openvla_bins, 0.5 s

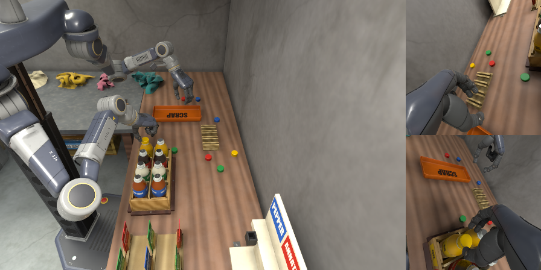R -231 4 973, -5 74 67, 68 -47 57, 37, tips 15 21 124, 24 72 125, 6 73 126, -10 41 63, -22 39 57. L -98 -170 1150, -4 75 66, -78 -43 45, 37, tips 15 -21 124, 24 -73 125, 6 -73 125, -10 -41 66, -22 -39 60. Base. Camera 834, 4 -75 -66

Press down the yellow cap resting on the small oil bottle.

138 123 141 125 129 126 99 128 128 128 128 128 128 128 128 128 128 127 129 129 128 130 128 128 128 128 128 128 99 128 128 128 128 128 128 128 128 128 128 128 128 128 128 128 128 128 128
